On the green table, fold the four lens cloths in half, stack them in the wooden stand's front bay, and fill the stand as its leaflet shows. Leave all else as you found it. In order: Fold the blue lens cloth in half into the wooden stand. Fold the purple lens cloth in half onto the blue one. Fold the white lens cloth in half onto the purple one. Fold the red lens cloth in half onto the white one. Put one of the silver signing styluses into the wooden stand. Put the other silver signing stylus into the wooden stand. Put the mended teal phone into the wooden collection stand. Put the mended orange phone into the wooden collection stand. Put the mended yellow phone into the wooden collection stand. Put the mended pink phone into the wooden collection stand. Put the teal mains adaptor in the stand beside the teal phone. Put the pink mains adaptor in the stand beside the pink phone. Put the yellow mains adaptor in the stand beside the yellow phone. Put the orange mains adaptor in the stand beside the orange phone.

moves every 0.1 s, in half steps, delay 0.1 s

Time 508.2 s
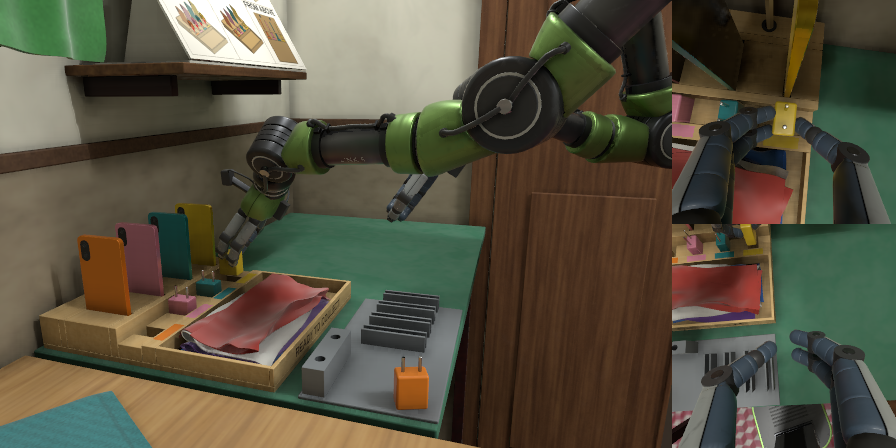C514 R525547461448584517531500595014t500484645i512515646m488515647e642519482 L454567467449584515529501596019t500518645i512483646m488482646e551503398

L502510498
L502512498
L502512498
L502512498
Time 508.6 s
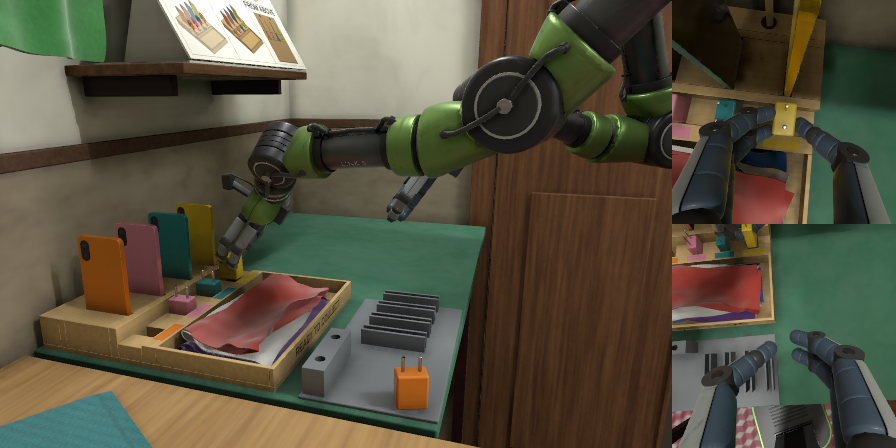C514 R525547461448584517531500595014t500484645i512515646m488515647e642519482 L454569467448584515529501596019t500518645i512483646m488482646e550502398

L502512498
L502512498
L502514498
L502514498
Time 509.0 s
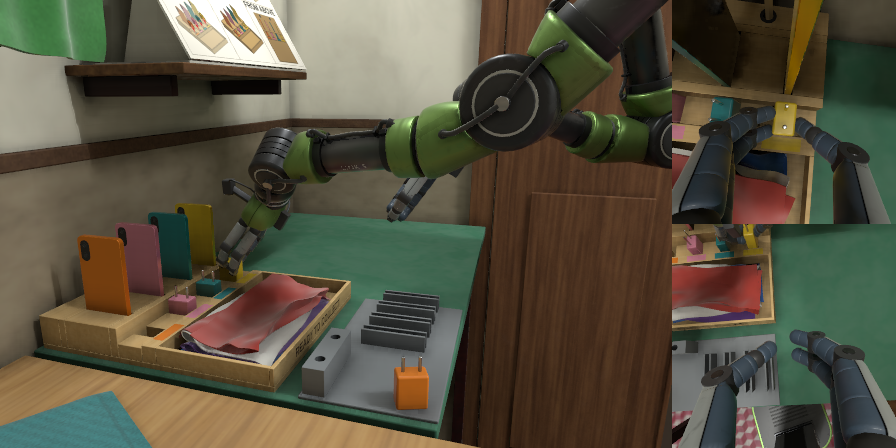C514 R525547461448584517531500595014t500484645i512515646m488515647e642519482 L454571467448584515529501596019t500518645i512483646m488482646e550502398

L502514498
L502514498
L502514498
L502510498
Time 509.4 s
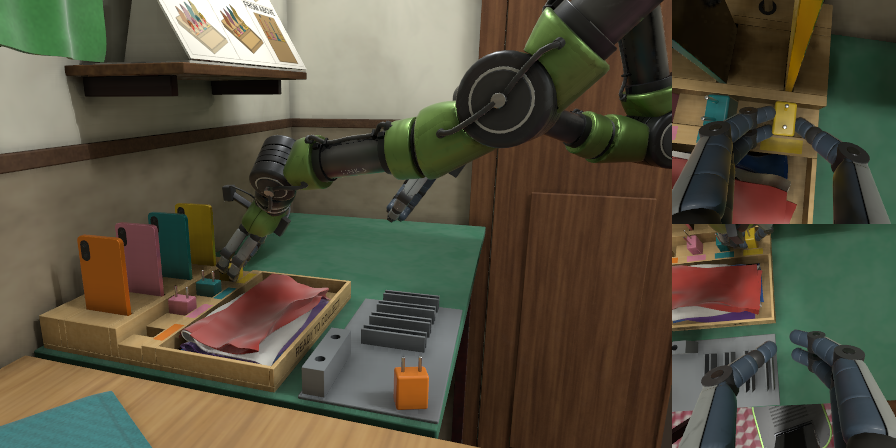C514 R525547461448584517531500595014t500484645i512515646m488515647e642519482 L454573467448584515529501596019t500518645i512483646m488482646e549501399

L502498498
hold
hold
hold
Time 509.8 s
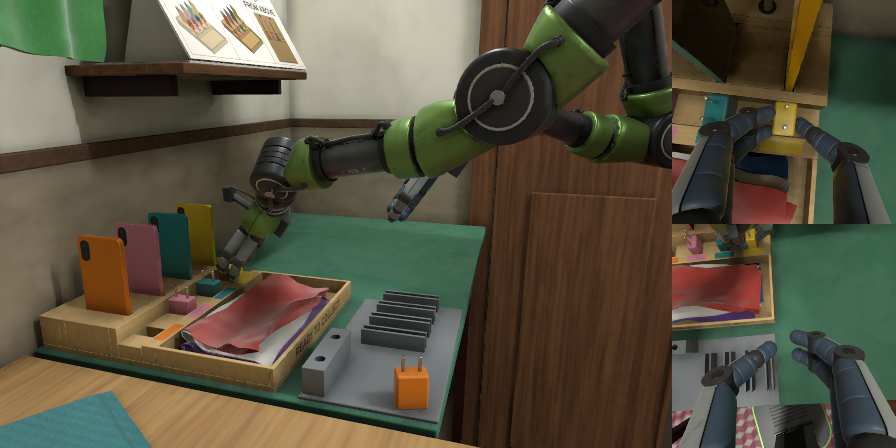C514 R525547461448584517531500595014t500484645i512515646m488515647e642519482 L454573467448584515529501596019t500518645i512483646m488482646e549501399

hold
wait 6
Lt500491497i500508497m500508497
Lt500497499i500502499m500503499
Lt500501500i500499500m500499500
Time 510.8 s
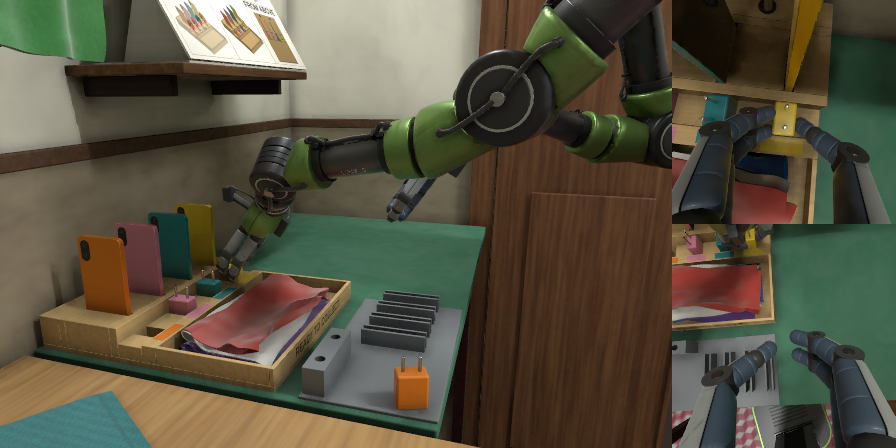C514 R525547461448584517531500595014t500484645i512515646m488515647e642519482 L454573467448584515529501596020t500519645i512482646m488482646e549501399

Lt500502500i500498500m500498500
Lm500498500
Li500499500
hold
Lm500498500
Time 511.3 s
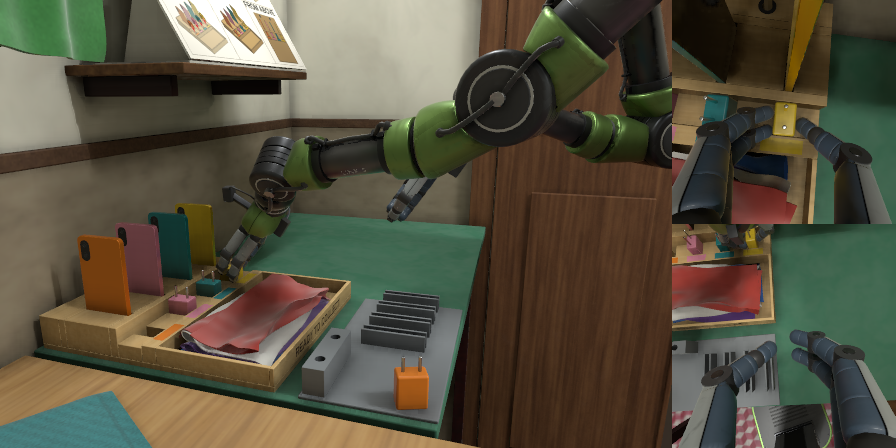C514 R525547461448584517531500595014t500484645i512515646m488515647e642519482 L454573467448584515529501596023t500521645i512480646m488481646e549501399

hold
hold
L502490498
L504480498m500499501
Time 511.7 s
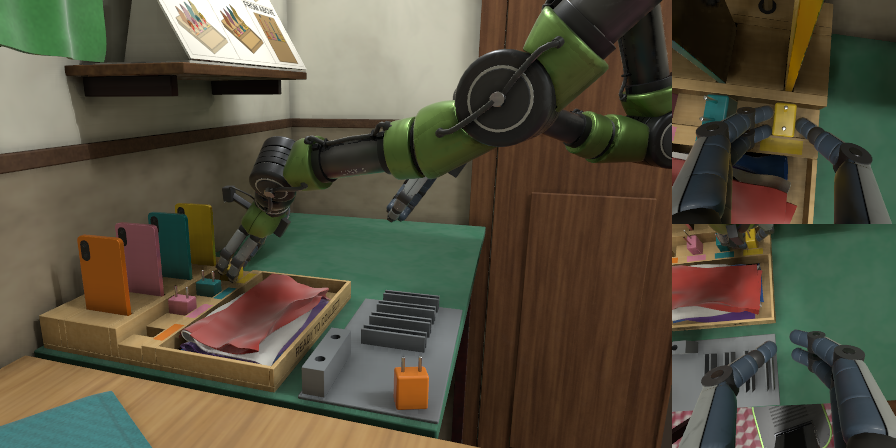C514 R525547461448584517531500595014t500484645i512515646m488515647e642519482 L454573467448584515529501596024t500521645i512480646m488480645e549501399

L504466498
L509456495m500501500
L516446486
L525440471t500501500i500499500m500501500
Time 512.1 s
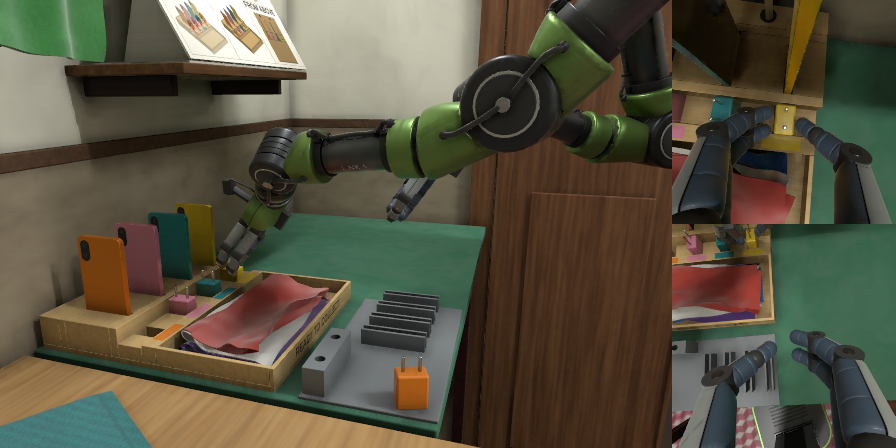C514 R525547461448584517531500595014t500484645i512515646m488515647e642519482 L455568467448584515529501596024t500521645i512480646m488479646e552504397

L540440448500496502500
L552444429500494500500t500502500m500499500
L561456418500492500500i500499500m500499500
L563466416500490500500
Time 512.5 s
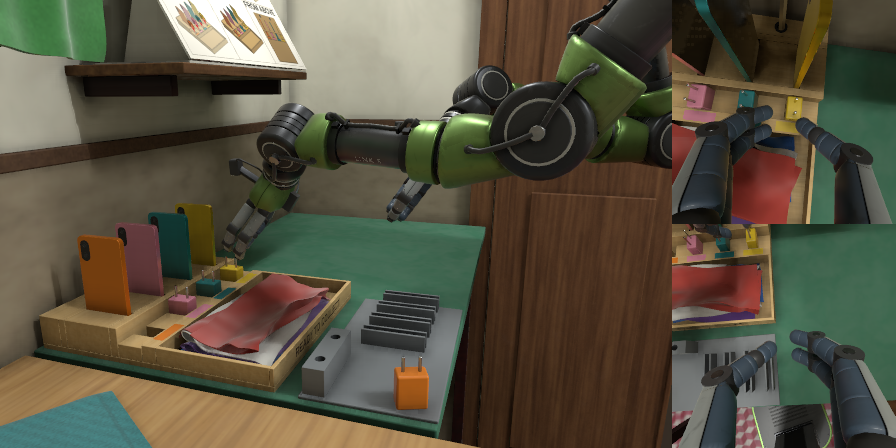C514 R525547461448584517531500595014t500484645i512515646m488515647e642519482 L461559458448584514527501596026t500522645i512479646m488479646e562513389

L568476415500490500500
L568480411500488500500
L572484409500488500500
L574486407500488500500
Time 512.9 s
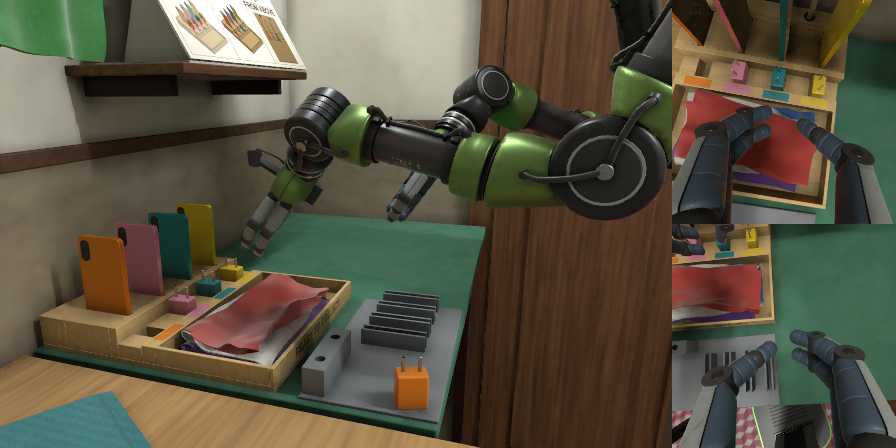C514 R525547461448584517531500595014t500484645i512515646m488515647e642519482 L471555444447584511522501598027t500523645i512479646m488479646e575520380

L577488406500486500500
L577490404498486498500
L577492404498486498500
L575494405500488498500
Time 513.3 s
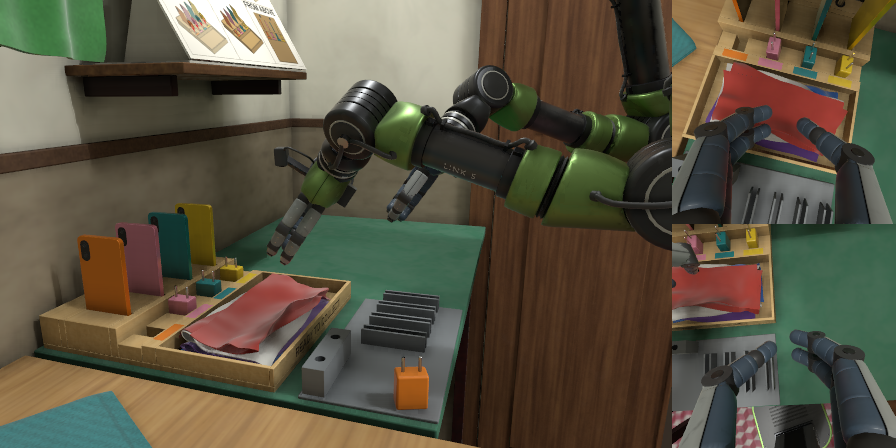C514 R525547461448584517531500595014t500484645i512515646m488515647e642519482 L483553429447584507515500599027t500523645i512479646m488479646e590524372

L575498405500488500500
L577502406500486500500
L579506404500486500500
L579510402500486500500
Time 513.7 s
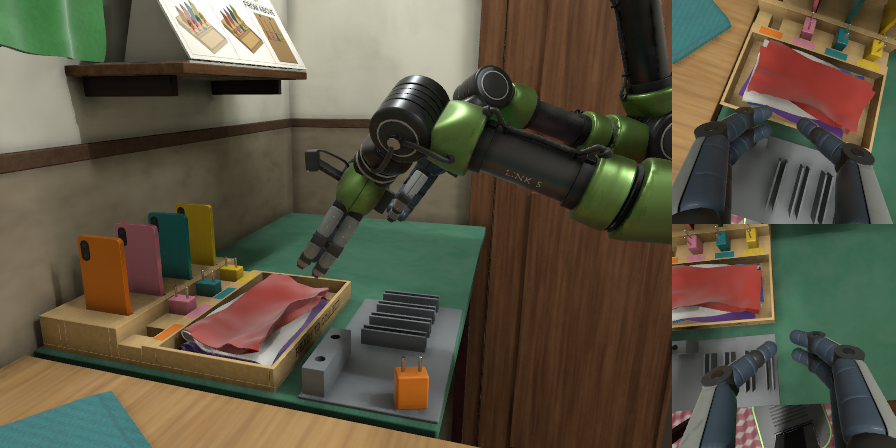C514 R525547460448584517531500595014t500484645i512515646m488515647e642519482 L495553414446584504508500600027t500523645i512479646m488479646e605525365

L579512402498486500500
L577516404498486500500
L574518409498488500500
L570520415500490500500
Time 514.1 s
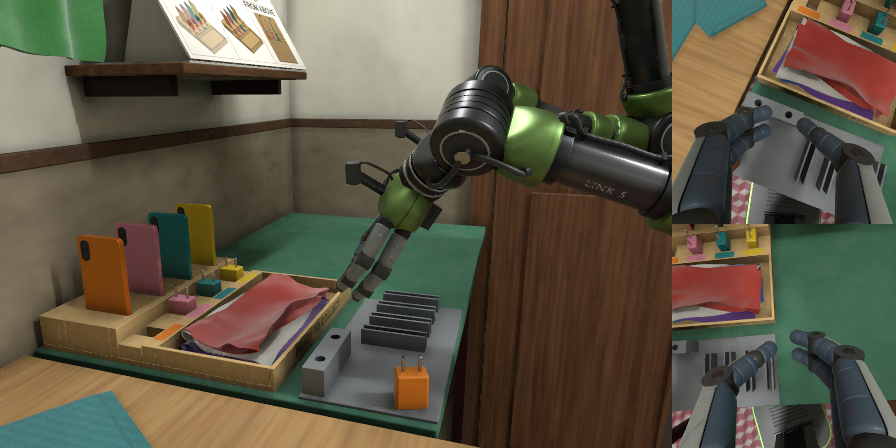C514 R525547460448584517531500595014t500484645i512515646m488515647e642519482 L507556398446584500500500600027t500523645i512479646m488479646e622523363

L563522422
L556526432
L546530445
L537530456
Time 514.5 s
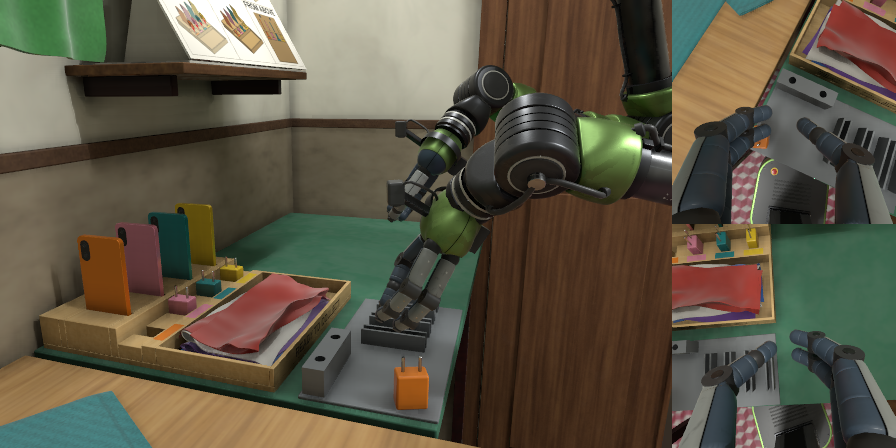C514 R525547460448584517531500595014t500484645i512515646m488515647e642519482 L517559385446584499497500600027t500523645i512479646m488479646e634520366

L526526467
L519520476
L512514485
hold
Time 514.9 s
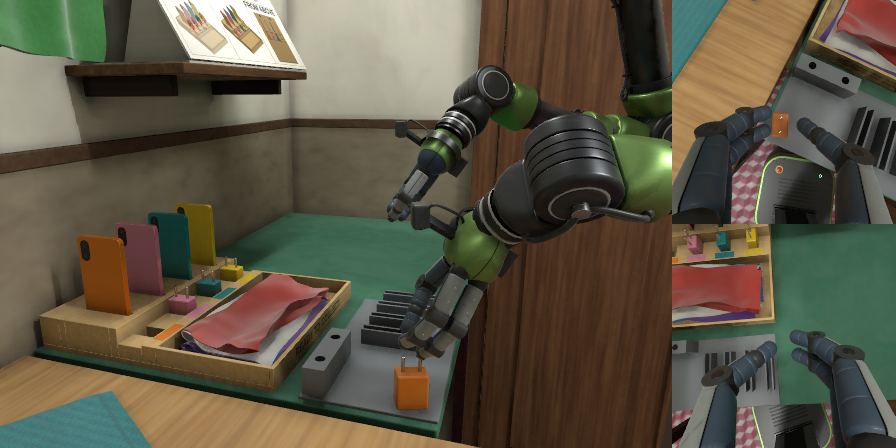C514 R525547460448584517531500595014t500484645i512515646m488515647e642519482 L521564380446584498497500600027t500523645i512479646m488479646e638519369

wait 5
L500500502
hold
hold
hold
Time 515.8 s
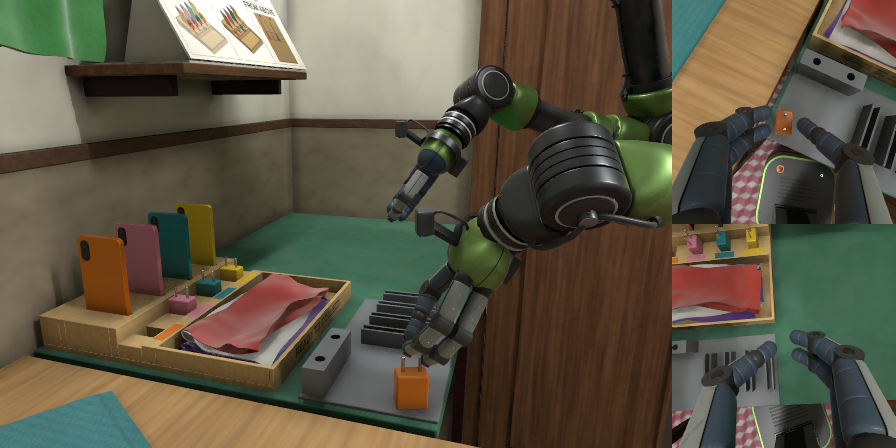C514 R525547460448584517531500595014t500484645i512515646m488515647e642519482 L522564379446584498497500600027t500523645i512479646m488479646e638519369

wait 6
L500504500500498498500
L500508500
L500512500
L500514500
L500514500
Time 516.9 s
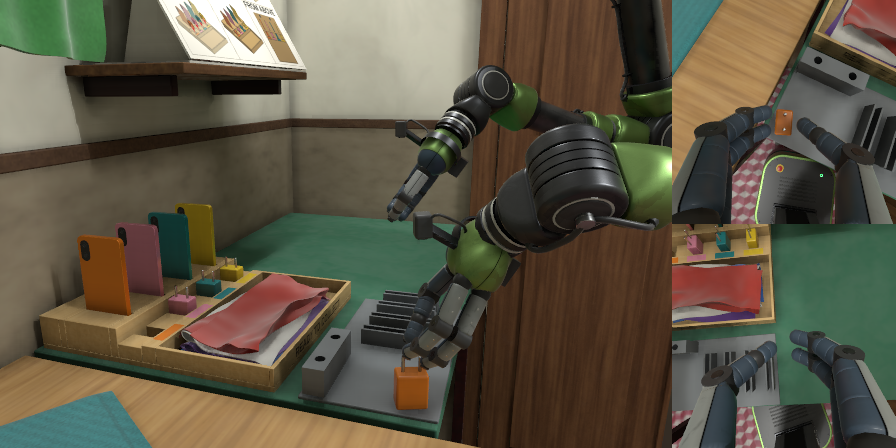C514 R525547460448584517531500595014t500484645i512515646m488515647e642519482 L522566379447585498496500600027t500523645i512479646m488479646e638519368

L500514500
L502514500
L502516498
L502516498
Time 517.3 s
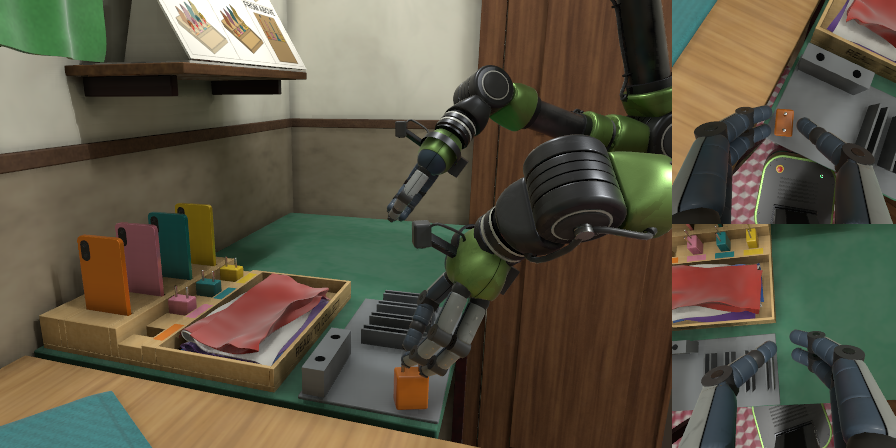C514 R525547460448584517531500595014t500484645i512515646m488515647e642519482 L521568379447585498496500600027t500523645i512479646m488479646e638519368

L500516500
L500514500
L500514500
L502514500
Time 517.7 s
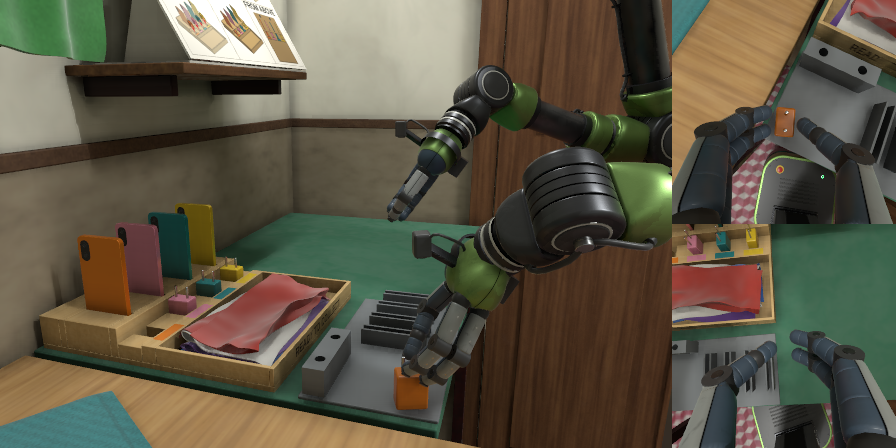C514 R525547460448584517531500595014t500484645i512515646m488515647e642519482 L521571379447585498496500600027t500523645i512479646m488479646e638519368

L502516500
L502516500
L500514500
L500514500
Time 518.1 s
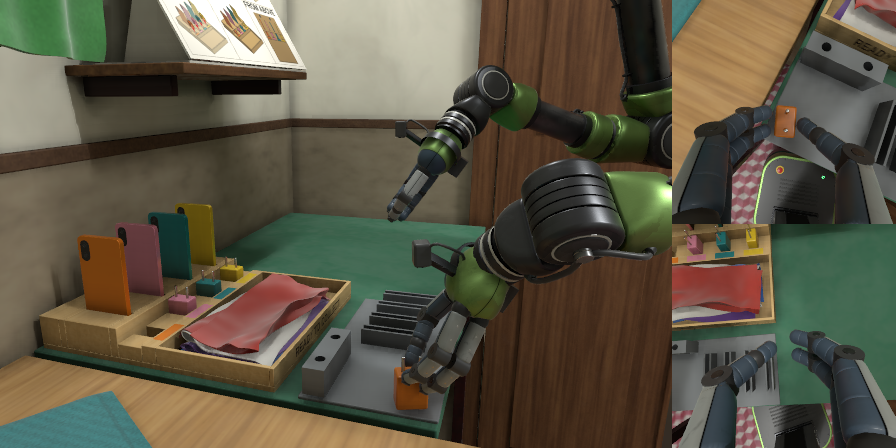C514 R525547460448584517531500595014t500484645i512515646m488515647e642519482 L522573379447585498496500600027t500523645i512479646m488479646e638519368

hold
hold
hold
hold
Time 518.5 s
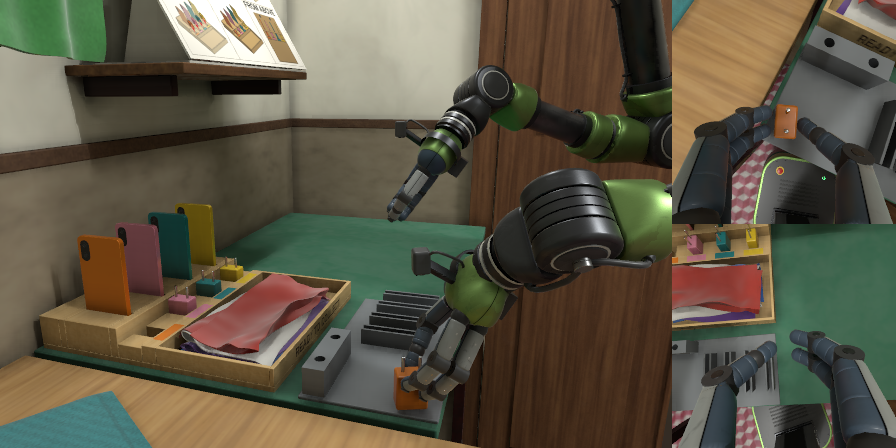C514 R525547460448584517531500595014t500484645i512515646m488515647e642519482 L522575379447585498496500600027t500523645i512479646m488479646e637519368

Lt500496500i500504500m500504500
hold
Lt500496500
Lt500501500i500504500m500504500
Lt500497499i500501500m500501500
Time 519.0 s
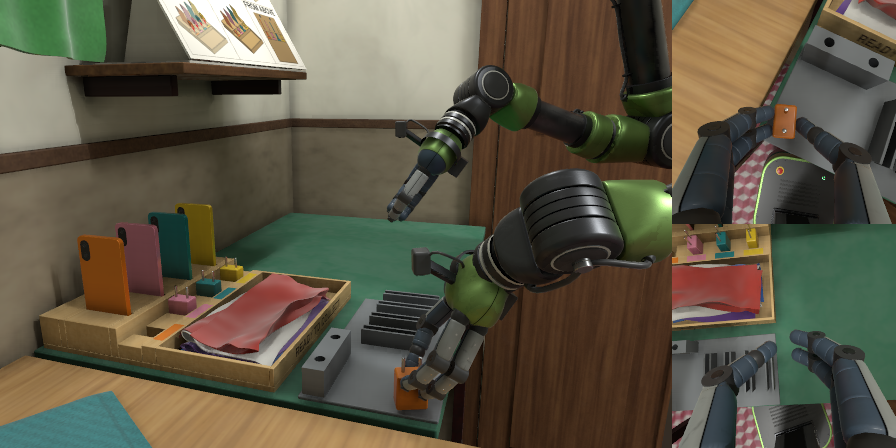C514 R525547460448584517531500595014t500484645i512515646m488515647e642519482 L522575379447585498496500600022t500520646i512481646m488481646e637519368

Lt500491497i500505498m500505498
Lt500485495i500508497m500508497
Lt500485494i500511496m500510496
Lm500511496
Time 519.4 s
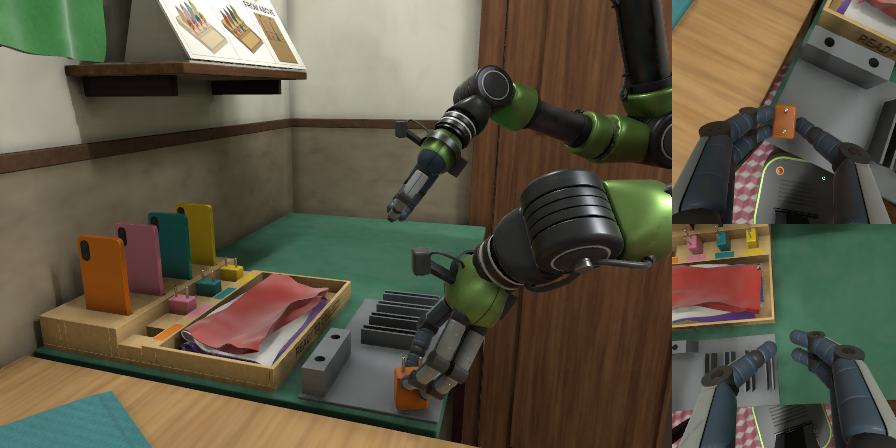C514 R525547460448584517531500595014t500484645i512515646m488515647e642519482 L522575379447585498496500600019t500518645i512482646m488482646e637519368

Li500512496
Lt500487495
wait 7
L500492500
L500484500
L500472500
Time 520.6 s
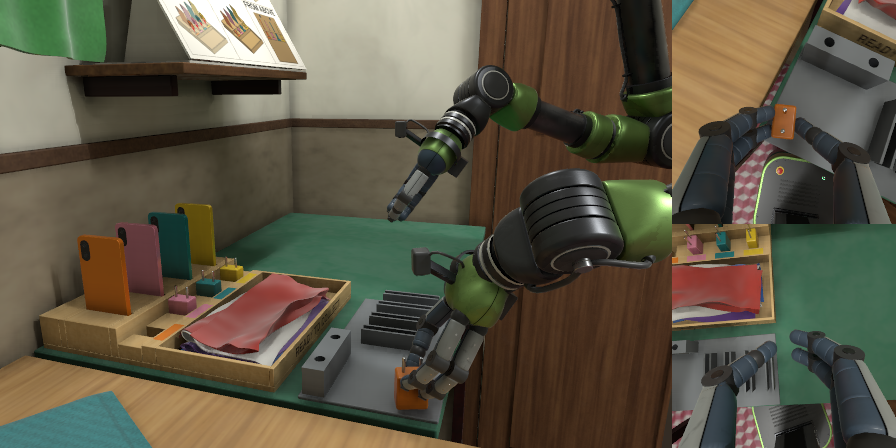C514 R525547460448584517531500595014t500484645i512515646m488515647e642519482 L521574379447585498496500600019t500518644i512482646m488482646e637519368

L502460500
L498446500
L494434503498502500500
L479426508498506500500
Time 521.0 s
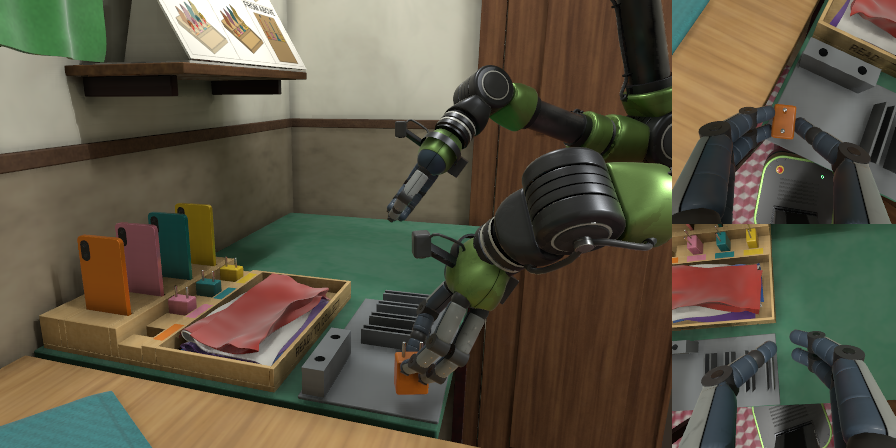C514 R525547460448584517531500595014t500484645i512515646m488515647e642519482 L521568379447585498496500600019t500518644i512482646m488482646e637519368

L464426514498510500500
L445438522498514500500
L431454529496516502500
L412468535496518502500
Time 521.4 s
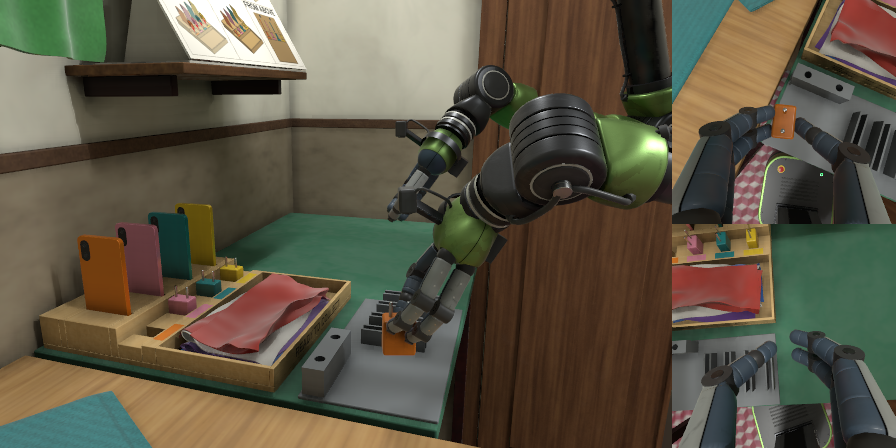C514 R525547460448584517531500595014t500484645i512515646m488515647e642519482 L515557382447585500501501600019t500518644i512482646m488482646e628522367

L397476541496520502500
L384480546496520500500
L378484549496520500500
L378488551498518500500
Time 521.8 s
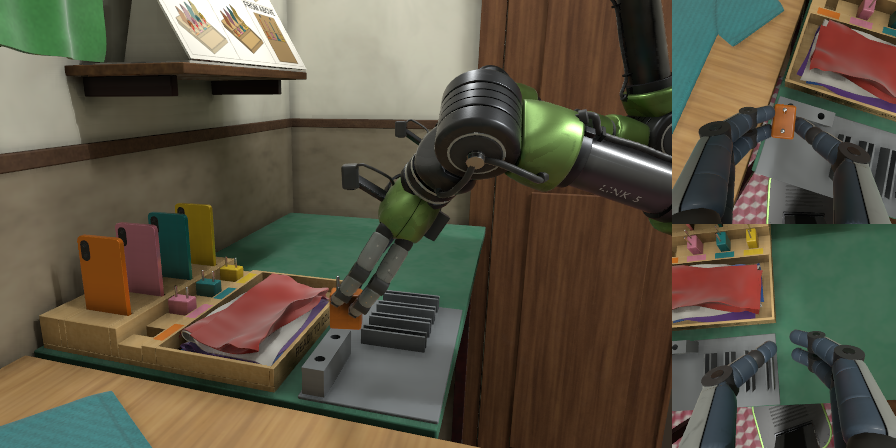C514 R525547460448584517531500595014t500484645i512515646m488515647e642519482 L498553389447585503512504599019t500518644i512482646m488482646e607525366

L380492551498516502500t500488496m500512496
L380496549498514502500
L380500549498514502500
L380502549498512502500
